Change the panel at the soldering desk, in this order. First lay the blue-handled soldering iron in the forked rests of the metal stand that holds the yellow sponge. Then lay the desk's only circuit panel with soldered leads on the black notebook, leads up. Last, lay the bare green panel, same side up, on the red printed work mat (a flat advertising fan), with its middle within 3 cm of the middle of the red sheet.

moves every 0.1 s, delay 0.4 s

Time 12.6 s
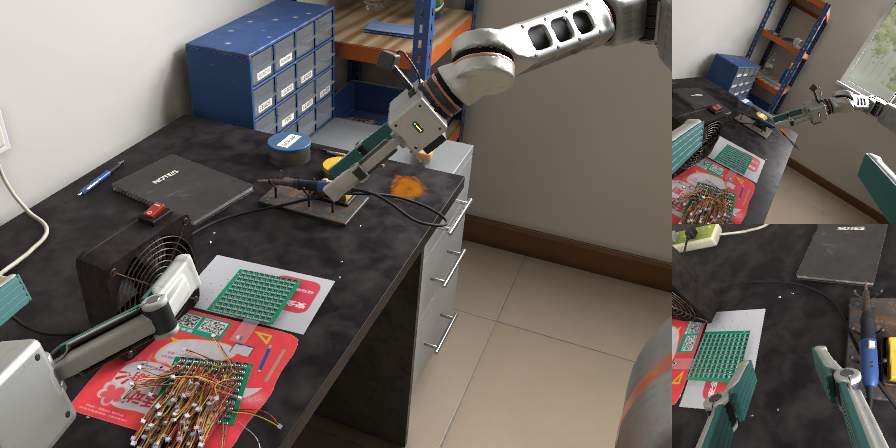C532 R502623475427568498506509599063e624570516 L456577354525507597593471478144e498604239

R481502464501476502500e470497497
R481502464500476502503e468497496
R481503464500476502500
R481503463500476502504
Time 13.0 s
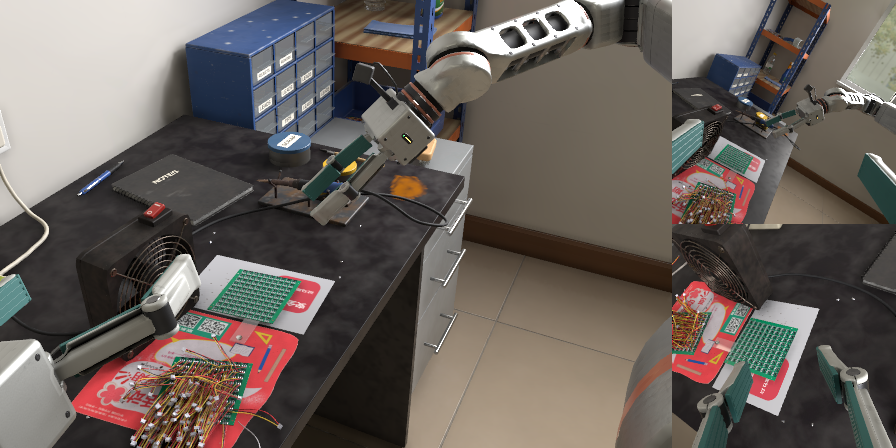C532 R495624461429567478477508597070e616571516 L456577354525507597593471478144e498604239

R481503463501476502500
R481503463501476502504
R481503463501476502500
R481503462501476502504
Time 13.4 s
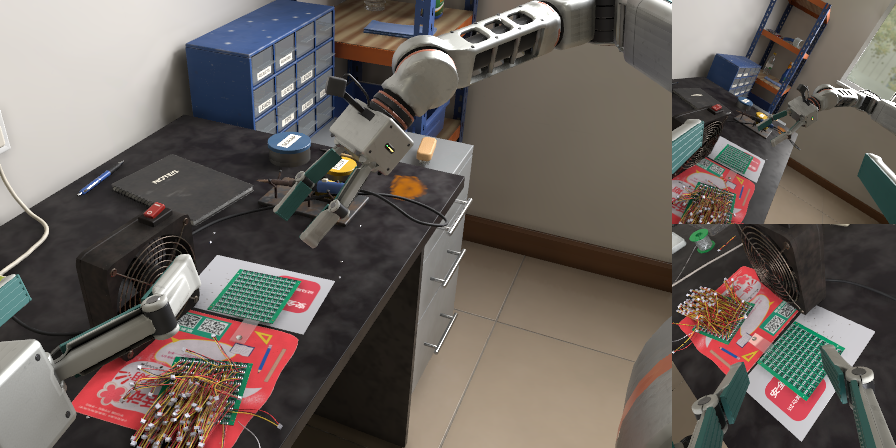C532 R488625449437566459450507587077e605570514 L456577354525507597593471478144e498604239

R481502461501476502500
R481503461501476502504
R479504460501476503500
R477509459500477502500
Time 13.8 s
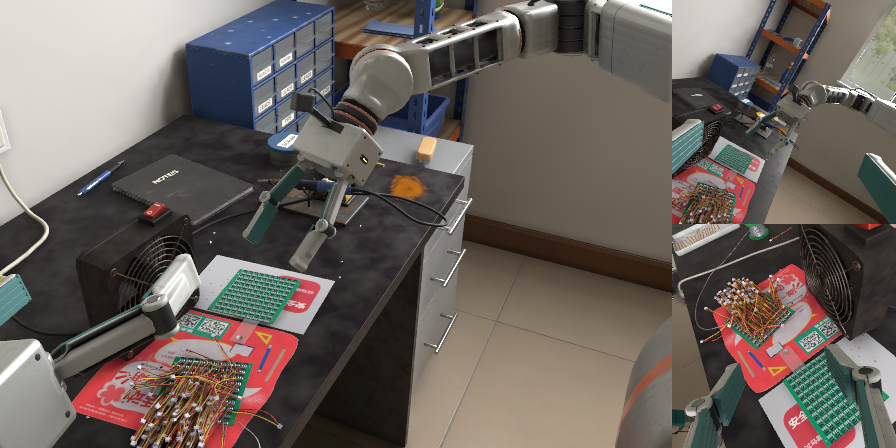C532 R481626436450565443428504569085e591573511 L456577354525507597593471478144e498604239

R473521461500481502500
R470532466500486502500
R474537476501492501500
R479533485501497501503
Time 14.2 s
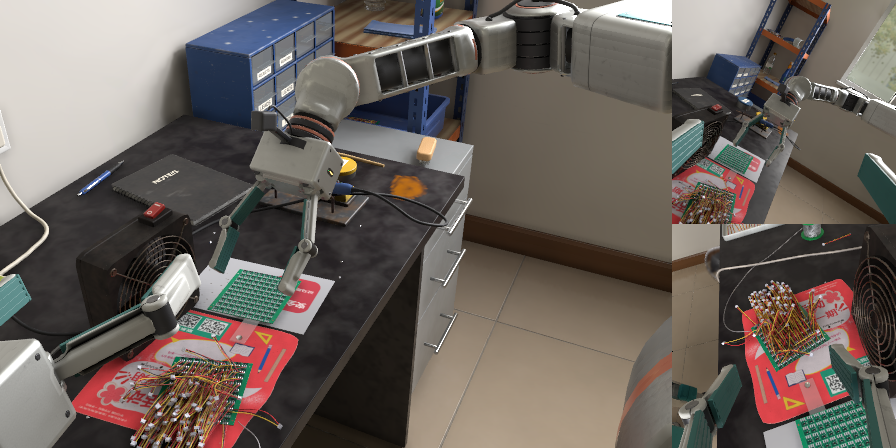C532 R474627422467565431411502545090e575577502 L456577354525507597593471478144e498604239

R488521493
hold
hold
hold
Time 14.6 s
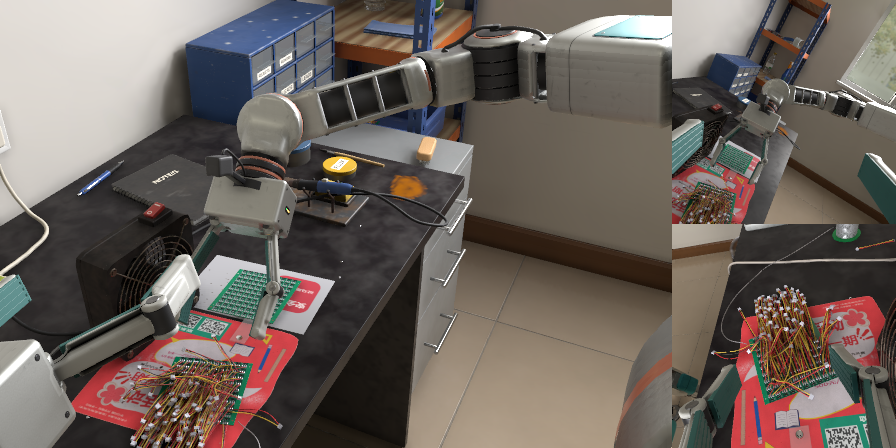C532 R465638411478564427404501529090e559584489 L456577354525507596593471478144e498604239

R500500500500500500500
hold
hold
hold
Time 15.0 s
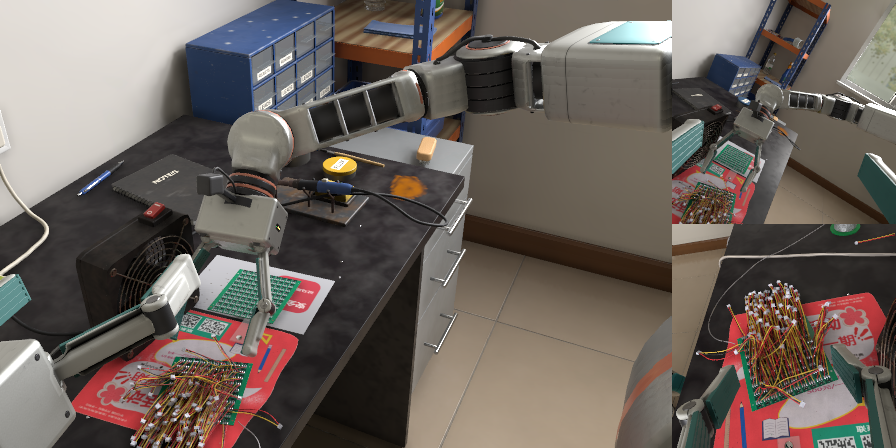C532 R463641410478565427404500530093e556586485 L456577354525507597593471478144e498604239

R499508498
R498515496
R497521495500501500500
R497519495
R498514497
hold
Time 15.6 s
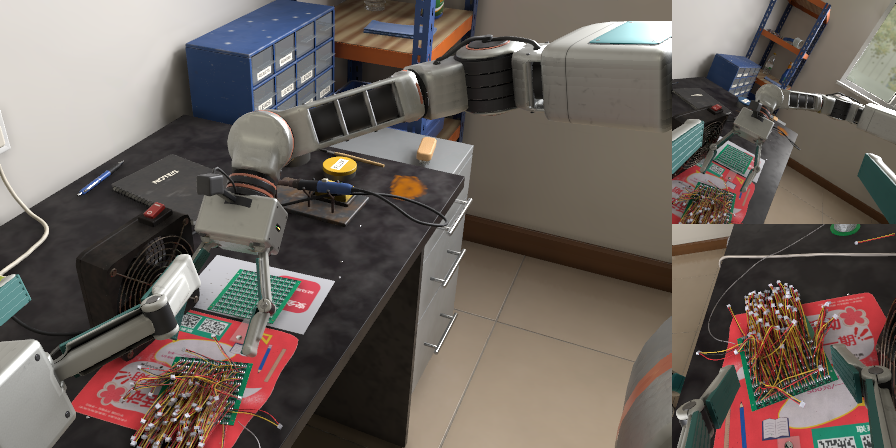C532 R463642410478565427404500529093e556587485 L456577354525507597593471478144e498604239

R499502500500500501500
hold
R500500500
hold
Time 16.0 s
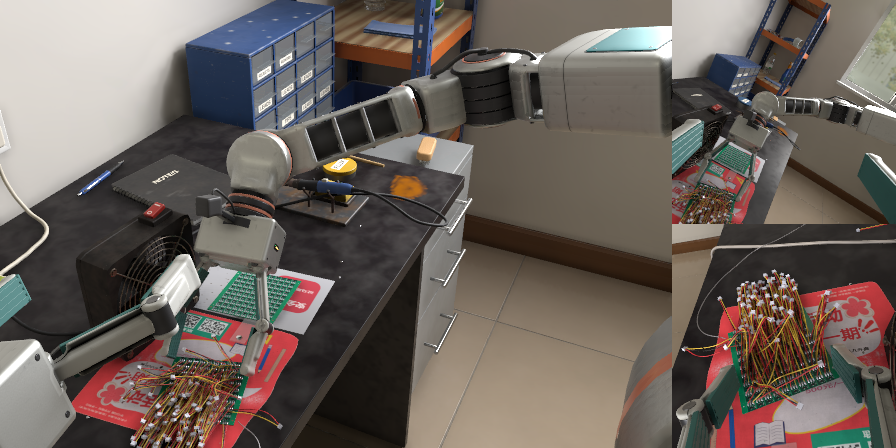C532 R462648408477565427405501530093e555590482 L456577354525507597593471478144e498604239

R500502500
R500503500
R500504500
R501504500500501500497
R503505499500504500509
R505505498500509500500
R509506497501515500500
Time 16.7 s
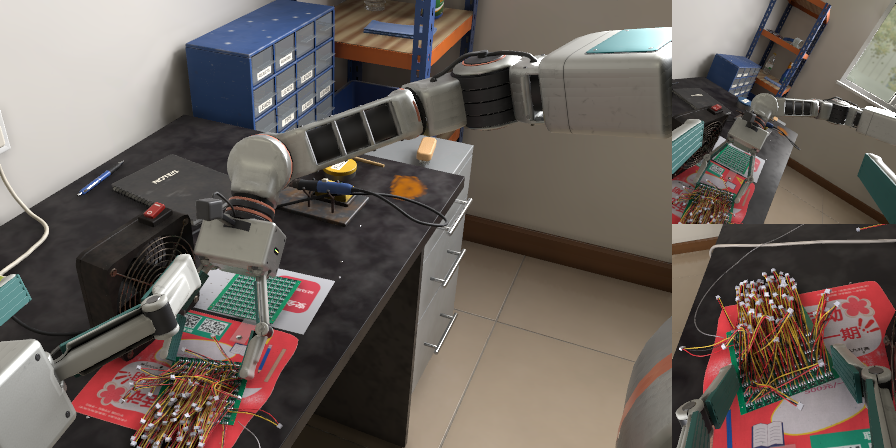C532 R462649408477564427405500530093e555591482 L456577354525507597593471478144e498604239

R512505497501519499500
R514505497501521499500
R515505496500522500500
R517505496500523500500
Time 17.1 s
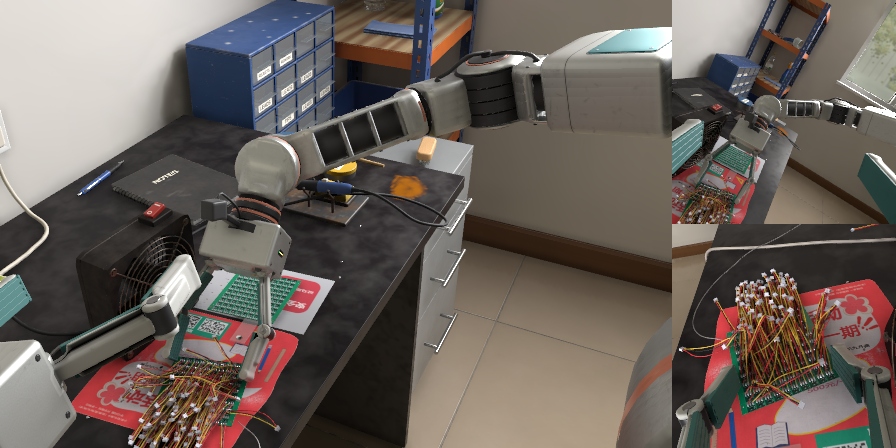C532 R462649408472564428407500536093e557591484 L456577354525507597593471478144e498604239

R518505496500522499500
R518505496500522499500
R517505496500522499500
R517505497500523499500
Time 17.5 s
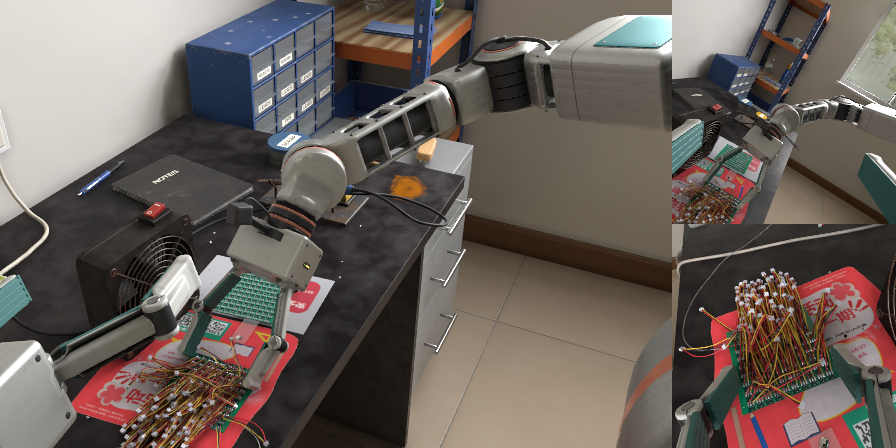C532 R466649407455564438419499558093e564588492 L456577354525507597593471478144e498604239

R516505498500523499500
R515505499499522499500
R510505500499516499500
R506505501500509499500
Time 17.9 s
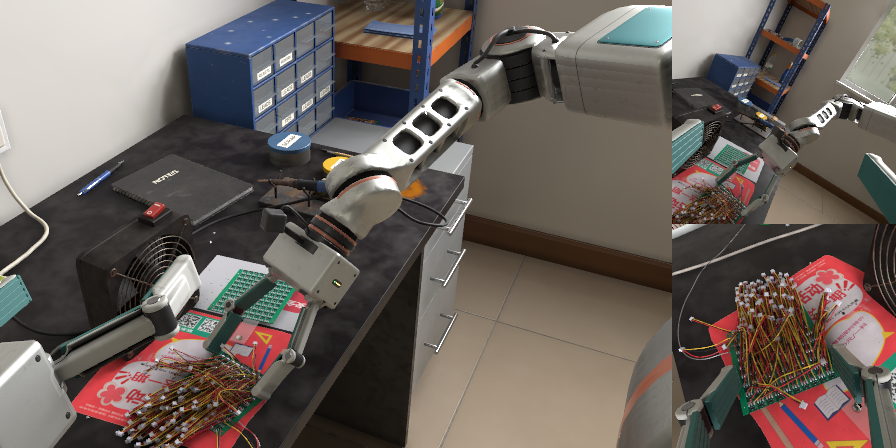C532 R472649406442564450434499575093e568586496 L456577354525507596593471478144e498604239

hold
hold
hold
hold
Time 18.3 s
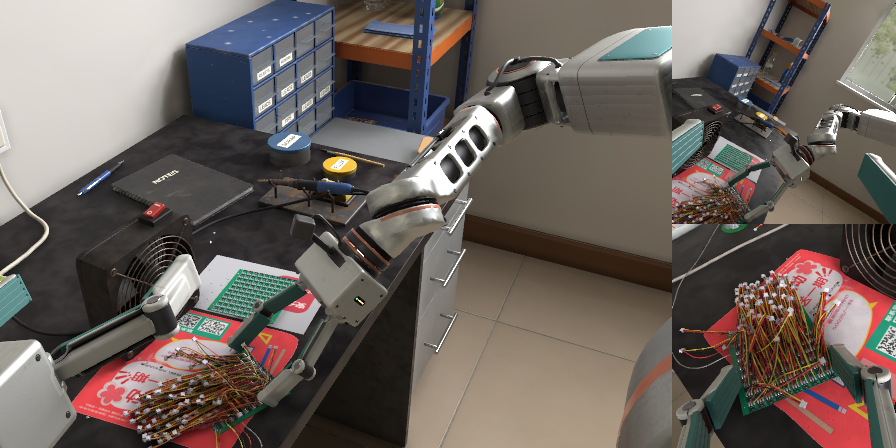C532 R477649405431563466456500590092e572597495 L456577354525507596593471478144e498604239

R500505500502501495500
R500506500504502490500
R500506500506503485500
R501507500507505481500
R503507500508508480500
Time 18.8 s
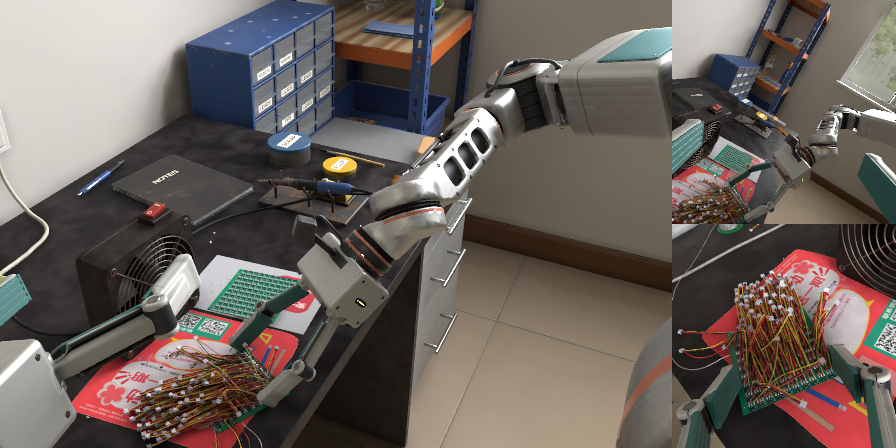C532 R477649405430564467457500590092e572598494 L456577354525507597593471478144e498604239

R506508500507511480500
R509509500506514482500
R511509500504517484500
R513508500503520486500
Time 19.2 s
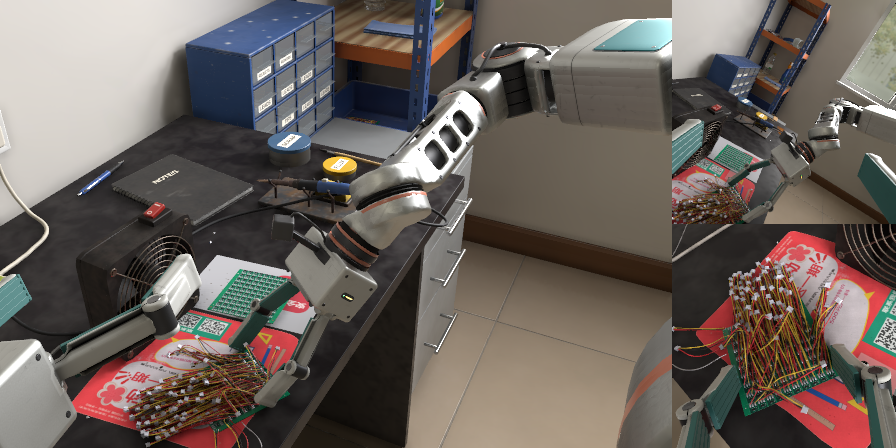C532 R476649405441576474460500592093e564591491 L456577354525507597593471478144e498604239

R516508500502522489500
R516507501501523492500
R517507501501523494500
R518506501500524495500
